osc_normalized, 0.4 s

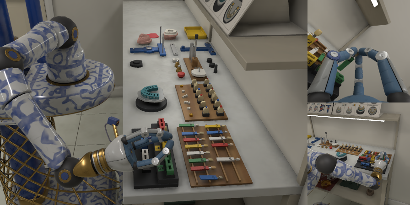R 369 -512 122, 94 1 35, -14 -91 39, 6, tips 0 -12 147, 7 4 145, -11 6 147. Base. Camera 285 -1126 596, 8 85 -52, 100 -8 0

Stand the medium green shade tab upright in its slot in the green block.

[0.005, 0.015, -0.032, 0.027, 0.021, -0.059, 1.00, 0.000, 0.000, 0.000, 0.000, 0.000, 0.000, 0.000, 0.000, 0.000, 0.000, 0.000, 0.000]
